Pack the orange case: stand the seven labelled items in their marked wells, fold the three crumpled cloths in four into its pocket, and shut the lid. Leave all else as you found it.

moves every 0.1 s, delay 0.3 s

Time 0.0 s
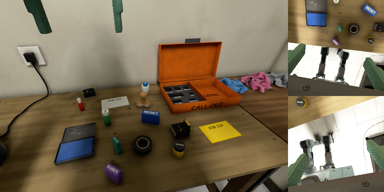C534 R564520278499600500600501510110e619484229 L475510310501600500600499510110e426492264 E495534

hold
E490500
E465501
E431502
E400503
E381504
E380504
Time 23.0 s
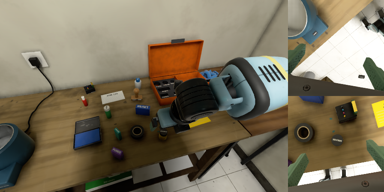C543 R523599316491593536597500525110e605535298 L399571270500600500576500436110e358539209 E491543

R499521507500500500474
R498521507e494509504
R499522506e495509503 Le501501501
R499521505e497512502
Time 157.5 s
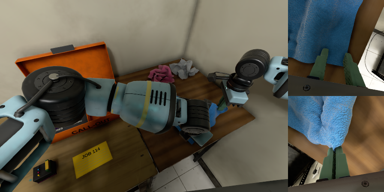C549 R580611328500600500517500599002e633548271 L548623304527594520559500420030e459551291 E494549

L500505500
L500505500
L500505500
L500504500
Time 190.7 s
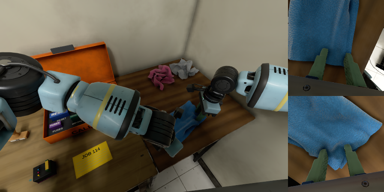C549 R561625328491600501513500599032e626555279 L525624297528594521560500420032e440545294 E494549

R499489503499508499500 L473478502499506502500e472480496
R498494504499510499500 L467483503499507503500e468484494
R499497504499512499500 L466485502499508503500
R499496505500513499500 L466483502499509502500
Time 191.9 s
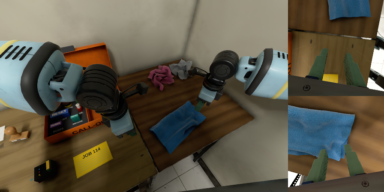C549 R560614333496600501555501583032e623551283 L490599299523597509532501405032e405528284 E494549

R498497503499512499500 L466485502499509503500
R498497503499511499500 L469486503499508503500
R499498503499510499500 L473489502499507503500
R500498503500508499500 L480491501499505502500
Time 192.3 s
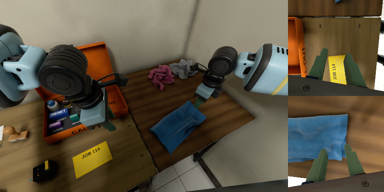C549 R560612334498600501569501572032e621549284 L475591300520598505520501402032e393524276 E494549

R500499502500505499500 L486494501499503501500e493496492
L493497501
R500500500
hold
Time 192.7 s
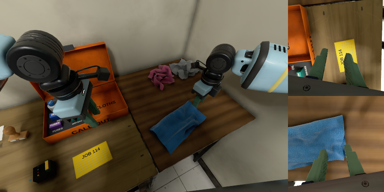C549 R559611335500600500579500562032e620549286 L465586300518598502510500401032e385524270 E494549

hold
R499504499500501500504 L500500500
R498508499
R497513498500501500500
R497516498500502500500
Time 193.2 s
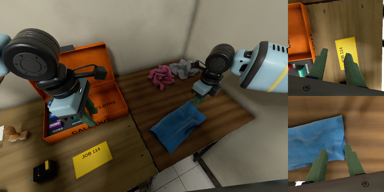C549 R559611335500600500579500561032e619549286 L463586300518598501510500400032e384523269 E494549

R496518498
R496516499500501500500
R498512499500501500500
R499508499
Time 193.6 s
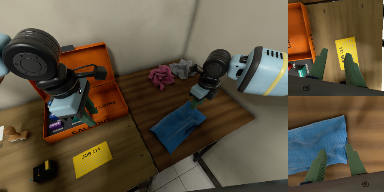C549 R558616334500600500581500559036e619551286 L463586300518598501510500400032e384523269 E494549

hold
hold
hold
R500501500
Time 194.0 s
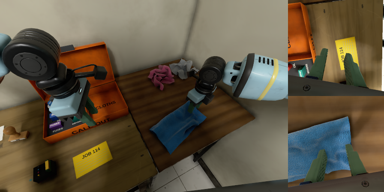C549 R557621334500600500581500558036e618554287 L463586300518598501510500400032e384523269 E494549

R500503500
R500504500
R500504500
R500504500
R500504500
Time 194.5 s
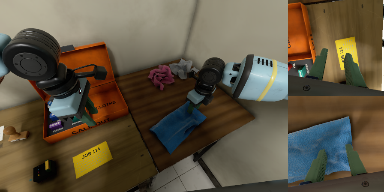C549 R557622334500600500581500558036e618554287 L463586300518598501510500400032e384523269 E494549

R500504500
R500504500
R500504500
R500504500
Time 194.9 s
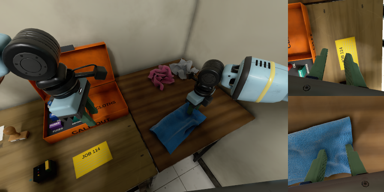C549 R557624334500600500581500558036e617555287 L463586300518598501510500400032e384523269 E494549

R500505500
R500505500
R500504500
R500500500
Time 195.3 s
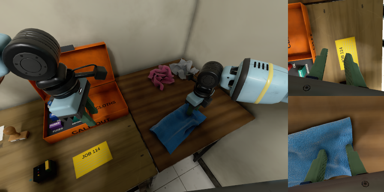C549 R557626334500600500581500558036e617556287 L463586300518598501510500400032e384523269 E494549

hold
hold
hold
hold
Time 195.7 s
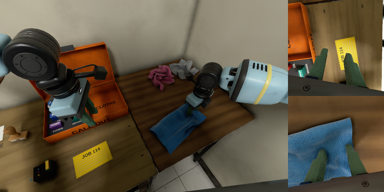C549 R557626334500600500581500558036e617556287 L463586301518598501510500400032e384523269 E494549

hold
R500501500500500500493
hold
R500502500
R500503500
R499503500500500500493
hold
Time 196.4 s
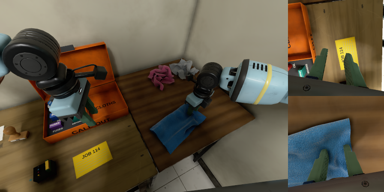C549 R557627334500600500581500558029e617556287 L463586301518598501510500400032e384523269 E494549

R500504499500500501494
hold
R500503499499500500494
hold
